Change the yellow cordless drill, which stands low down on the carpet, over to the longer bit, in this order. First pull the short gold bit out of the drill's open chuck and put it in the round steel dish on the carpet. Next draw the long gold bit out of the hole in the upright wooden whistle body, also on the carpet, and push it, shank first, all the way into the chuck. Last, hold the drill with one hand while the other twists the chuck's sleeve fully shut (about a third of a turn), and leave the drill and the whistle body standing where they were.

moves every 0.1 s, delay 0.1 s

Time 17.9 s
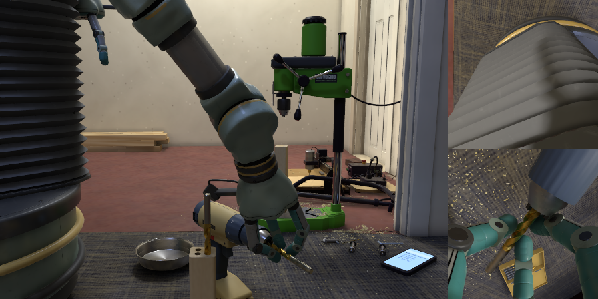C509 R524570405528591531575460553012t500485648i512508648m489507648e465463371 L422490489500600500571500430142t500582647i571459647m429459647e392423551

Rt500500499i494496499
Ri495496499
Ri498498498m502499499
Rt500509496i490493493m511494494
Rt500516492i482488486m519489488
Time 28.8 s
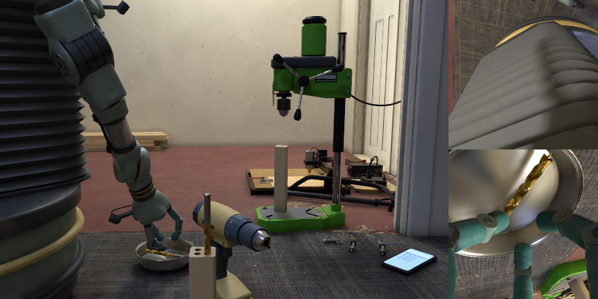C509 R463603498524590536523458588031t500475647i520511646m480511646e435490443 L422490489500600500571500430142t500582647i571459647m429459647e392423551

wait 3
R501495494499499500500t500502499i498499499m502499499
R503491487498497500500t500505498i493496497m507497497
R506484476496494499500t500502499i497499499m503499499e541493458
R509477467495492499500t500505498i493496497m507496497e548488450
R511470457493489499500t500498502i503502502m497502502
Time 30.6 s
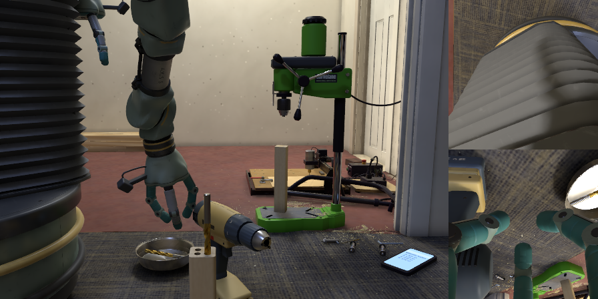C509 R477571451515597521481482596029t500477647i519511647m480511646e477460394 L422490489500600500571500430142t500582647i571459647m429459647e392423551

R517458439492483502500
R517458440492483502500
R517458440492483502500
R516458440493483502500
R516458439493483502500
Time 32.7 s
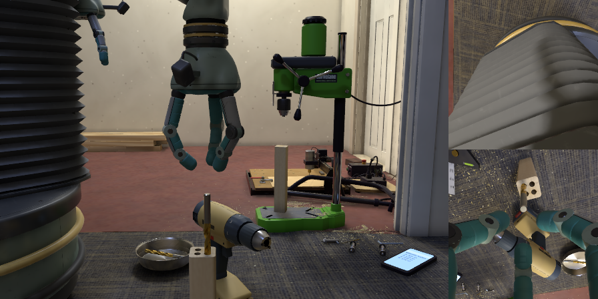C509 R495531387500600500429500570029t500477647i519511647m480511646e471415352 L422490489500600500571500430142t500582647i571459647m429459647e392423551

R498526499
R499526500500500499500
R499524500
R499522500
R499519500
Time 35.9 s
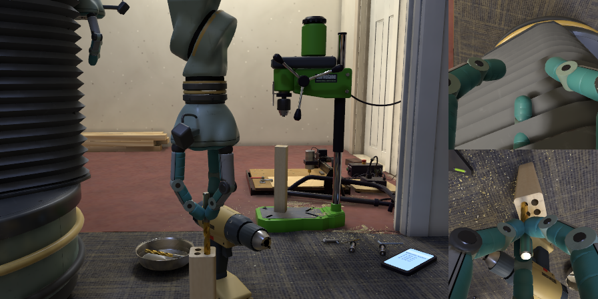C509 R495548387500600500429500570003t500493646i508504646m489506646e479425363 L422490489500600500571500430039t500531647i522487647m478487647e392423551

Lt500496500i496502499m504502499
Lt500491498i491505496m509505496
Ri481491487 Lt500498500i503499500m497499500
Lt500499501i505497502m495497502
R499497500
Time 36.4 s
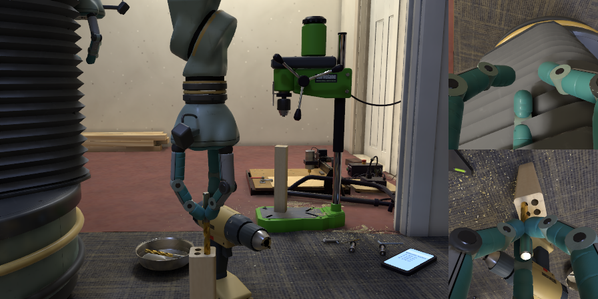C509 R495548387500600500429500570003t500493646i508504646m489506646e479425363 L422490489500600500571500430025t500524646i516491644m484491644e392423551

R499495500
R499490500
R500484501
R500478500
R500472501
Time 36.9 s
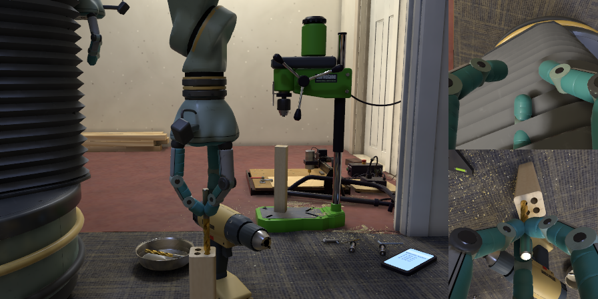C509 R495546387500600500429500570003t500493646i508504646m489506646e478423362 L422490489500600500571500430033t500525647i521488647m479488647e392423551

R499466500
R499461500
R499458500
R499456500
R499455501 L500499500499498499500
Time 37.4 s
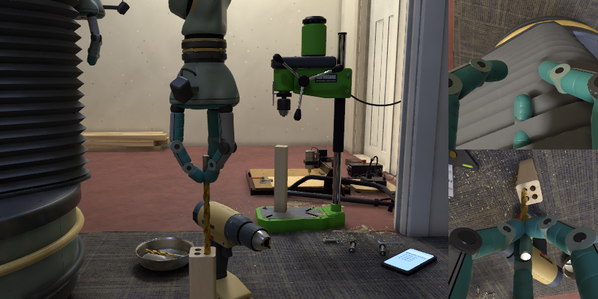C509 R495533387501600500429500570003t500493646i508504646m489506646e472416353 L422490489500600500571500430033t500525647i521488647m479488647e392423551

R499455500 L502500501498496496500
R499455501 L506502502494490492500
R499455501500501500500 L511505503490484487500
R498457507500503500500t500513493i481492488m519490488 L515508504486477483500
R497462515500507500500 L519510505482473480500
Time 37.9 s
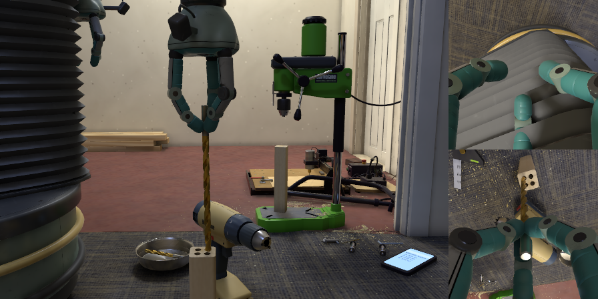C509 R495515387501600500429500570003t500493646i508504646m489506646e464410344 L424491489507600496577492436033t500525647i521488647m479488647e388426554

R495468528500513500500 L521511506479471479500
R493475542500519500500 L522511506476470480500
R491480553500524500500 L522512506473471480500
R490484560500527501500 L523512506471472481500e437567496
R489486564500528501500 L523513506469473482500e437566489
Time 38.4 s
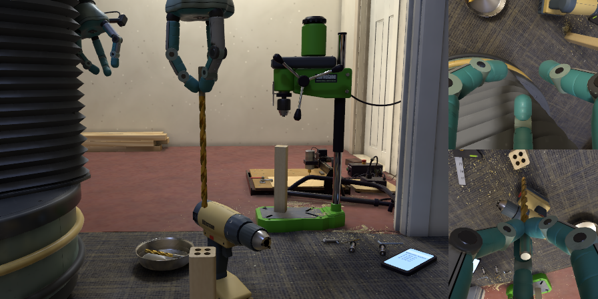C509 R493503402501600500447500585003t500493646i508505646m489506646e467410347 L434496491542587475587453483033t500525647i521487647m479487647e364453560

R489486565500529500500 L523513506468475484500e440561482
R489486565500529500500 L522513506466476485500e444554478
R489486565500530500500 L523513506464478485500e450547474
R489486565500530500500 L523513506462481486500e458540473
R488486565500530500500 L523514506461483486500e468532475
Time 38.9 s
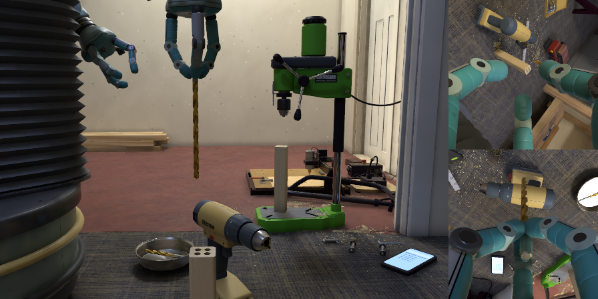C509 R488498425500600500480500598003t500493646i508505646m489506646e478415360 L444500492567563461574441531033t500525647i521487647m479487647e346471554

R490487560500527500500i481492487m520491487 L522512505463486488500e482521481
R491489551500523500500 L518510505468489490500e494510490
R493490542500519500500 L516507503473492492500e506498501
R493491536500517499500 L514506503476494493500
R493492535501516499500 L514506503478495494500e538466525
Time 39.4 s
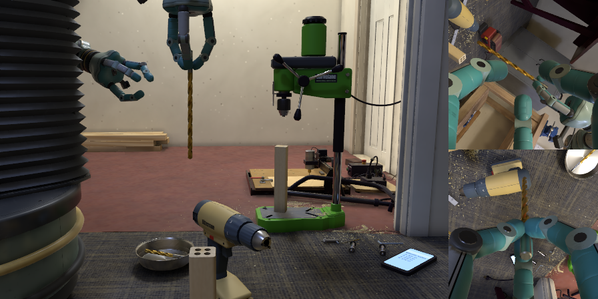C509 R484494449500600499518501598003t500493646i508505646m490506646e490417383 L453504493583527451556457571033t500525647i521487647m479487647e341477549

R494492534501516499500 L514507507478495495500
R494492535501516500500 L513507507478496495500
R493491536500517500500 L513506505476498494500e534490495
R492490545500520500500 L515507503473499493500
R491488553500524500500e508490559 L516508502470501493500
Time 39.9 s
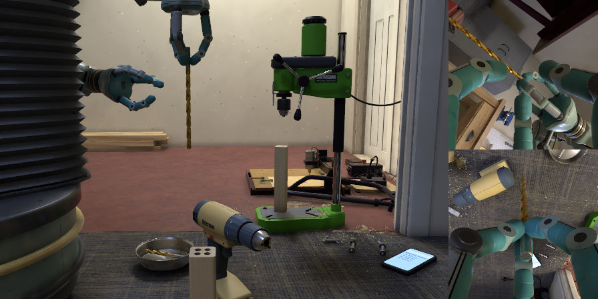C509 R482491464500600500540500592003t500493646i508505646m490506646e493417398 L459507496587505451548477584033t500525647i521487647m479487647e356468552

R490487557500525500500 L513507501473501493500
R491487555500525500500 L510504500480502495500
R492490544500520500500 L505502500488501497500
R494492531500514499500
R496495517500508499500
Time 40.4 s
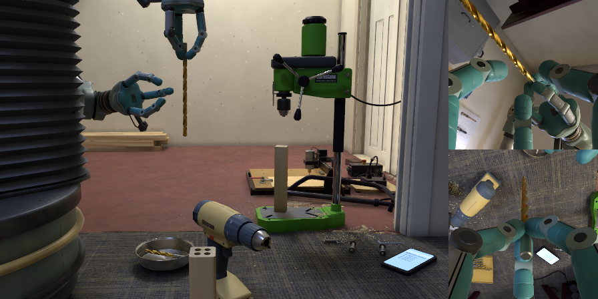C509 R478487484500600499567501574003t500493646i508505646m490506646e494412419 L464509496586483451549499587033t500525647i521487647m479487647e365472543

hold
hold
R499498501501500500500
hold
L499498500
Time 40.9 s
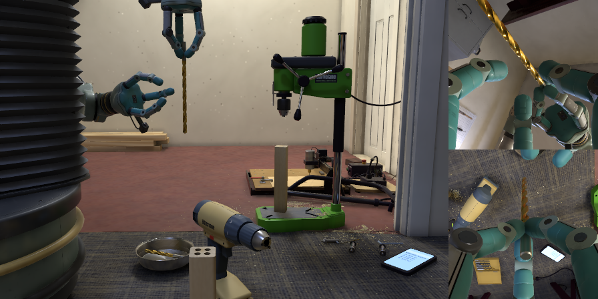C509 R478487487500600499571500571003t500493646i508505646m490506646e494412421 L464509496586483452549500587033t500525647i521487647m479487647e365472542

R499498500500500500500 L500498498
Rt499512494 L503497496
L508495492
L514494487
L518493484
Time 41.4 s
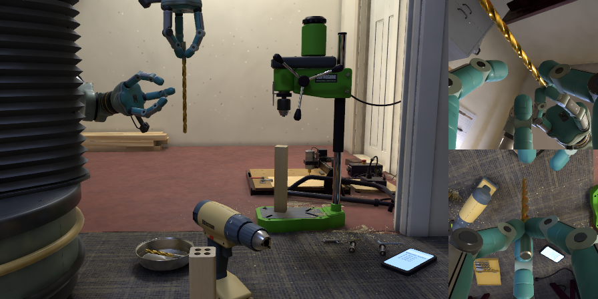C509 R478486487500600500570500571003t500493646i508505646m490506646e494412421 L466509495586483452549500587033t500525647i521487647m479487647e367472541

L521492482500500501500
L520492484
L518493487e516499490
L514495491e513500492
L510497494e510500494
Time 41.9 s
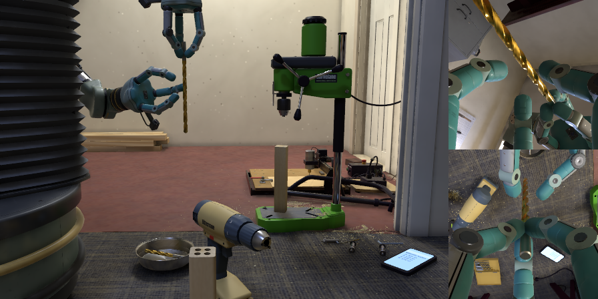C509 R478486487500600500570500571003t500493646i508505646m490506646e494412421 L474507489586483452549501587033t500525647i521487647m479487647e373472536

L506497497e507499496
hold
Rt499512493i480493488
hold
hold
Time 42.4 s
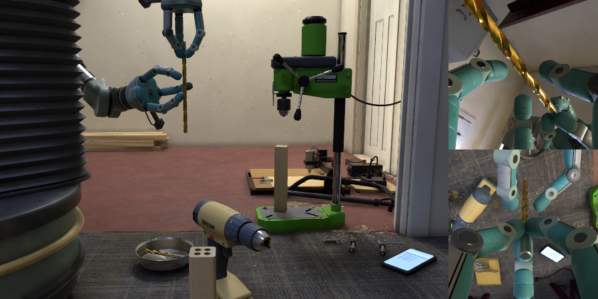C509 R478486487500600500570500571003t500493646i508505646m490506646e494412421 L476506487586484452549501587033t500525647i521487647m479487647e374472536

hold
hold
L498497500
hold
L499497500
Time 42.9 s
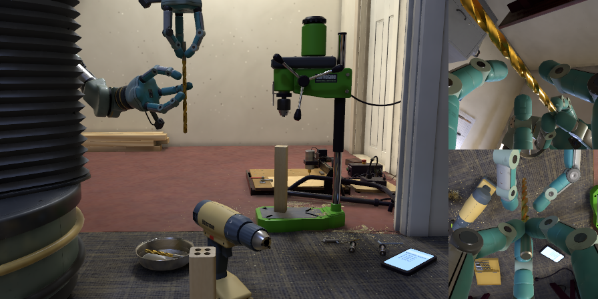C509 R478486487500600500570500571003t500494646i508506646m489507646e494412421 L476506487586484452549501587033t500525647i521487647m479487647e374472536

hold
hold
L499498500t500495500i495503500m505503500
hold
Lt500494500i495503500m505503500
Rt499511493i480492487m521491486 Lt500494500i495503500m505503500
